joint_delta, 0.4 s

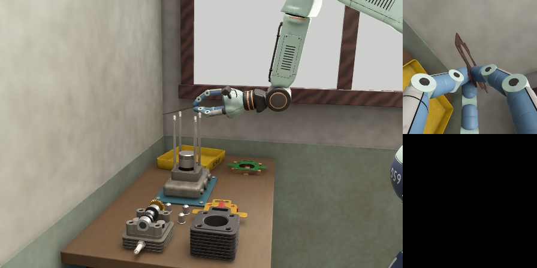R joints 39 52 111 -28 -70 71, 561 -346 208, 96 -22 -18, -12 -87 47, 0, tips 0 -7 146, 8 4 147, -6 3 146. Torso joints 299. Base. Camera 520 792 411, 2 -97 -25, -100 -3 1

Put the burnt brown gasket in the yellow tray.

R495563415516653511501t500511493i484490489m515492490 B500500500
